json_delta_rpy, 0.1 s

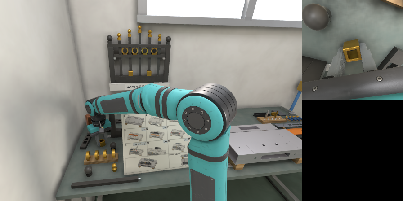R 639 232 24, 0 0 -100, -18 98 0, 28. Base. Camera -70 323 615, 78 -44 -44, -47 -88 3

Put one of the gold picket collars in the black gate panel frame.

{"arm": {"position": {"x": -0.1, "y": -0.1, "z": 3.6}, "grip": 0.01}}
